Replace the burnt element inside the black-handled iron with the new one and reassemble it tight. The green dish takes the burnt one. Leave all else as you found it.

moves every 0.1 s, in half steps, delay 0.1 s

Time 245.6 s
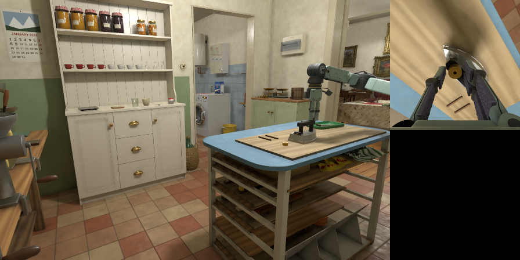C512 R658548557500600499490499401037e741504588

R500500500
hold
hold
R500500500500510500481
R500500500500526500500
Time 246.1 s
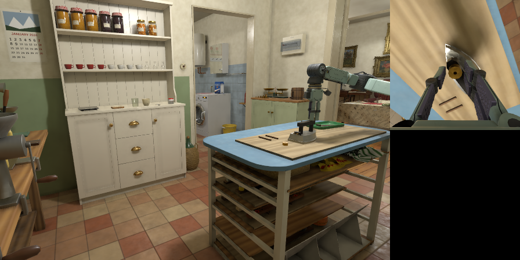C512 R658548557500600499492499400037e741504588

R500500500500562500500
R500500500500598500500
R500500500500612500500
R500500500500616500500e509464492
R500500500500616500500
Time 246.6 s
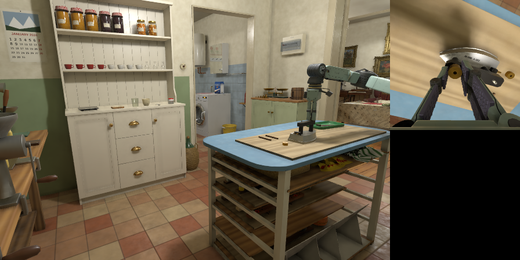C512 R658548557500600500420500440025e743498586

R500500500500618500490
R500500500500614500500
R500500500500616500500e500492497
R500500500500614500500e499498499
R500500500500616500500e500494497
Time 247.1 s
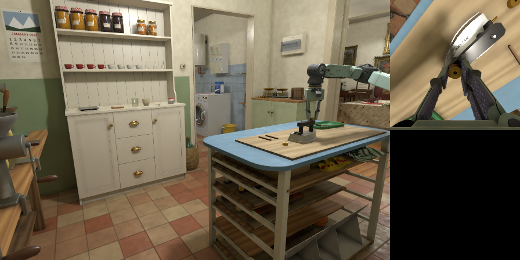C512 R658548557500600500410500544025e744493585

R500500500500616500500e497502500
R500500500500616500500
R500500500500614500500e499504501
R500500500500616500500
R500498500500616500500e499506501
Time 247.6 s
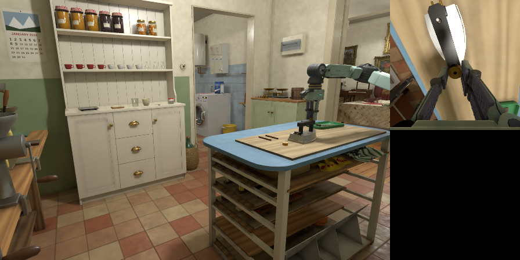C512 R658548556500600500487500599025e744492585

R500498500500616500500e500508503
R500498500500614500500
R500498500500614500500e500500500
R500498500500616500500
R500498500500614500500e499506501
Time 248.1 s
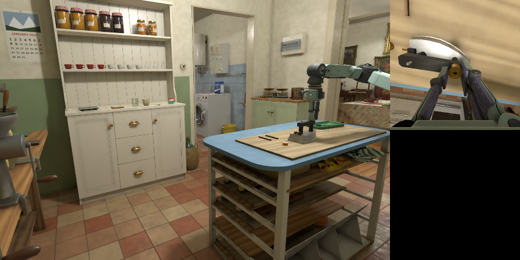C512 R658548556500600500588500547025e744492584

R500498500500614500500e499504501
R500498500500618500500e499504501
R500498500500616500500e501502501
R500498500500610500500
R500498500500580500500
